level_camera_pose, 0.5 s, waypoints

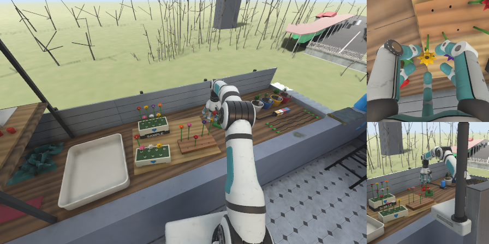R 200 642 761, 0 100 0, -68 0 73, 50, tips 0 -33 147, 32 -10 147, 20 26 147, -20 27 146, -31 -11 146. Base. Camera 865, 0 67 74, 100 0 0
R550660440500600500432500573050t500500500i500500500m500500500r500500500l500500500 B500500500

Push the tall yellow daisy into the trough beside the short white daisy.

R550664441500600500432500573034t500509500i490503500m494492500r505494500l508503501
